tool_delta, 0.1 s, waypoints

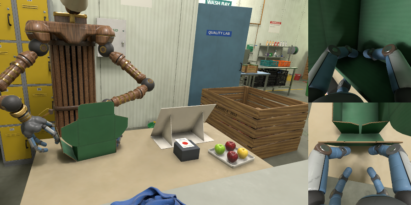R -540 577 1034, 44 86 27, -16 37 -92, 71, tips 0 -46 179, 45 0 178, 0 45 178, -46 0 179. L -212 652 1170, 28 73 -62, -91 40 6, 14, tips 0 27 175, 23 4 174, -2 -7 176, -15 2 173. Base. Camera 682, 2 29 96, 100 -5 0

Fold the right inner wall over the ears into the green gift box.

R537463515499499500501t500500500i501500500m501499500r500500500 L499500501499501499486t500499500i496495498m501511494r502498499 B500500500
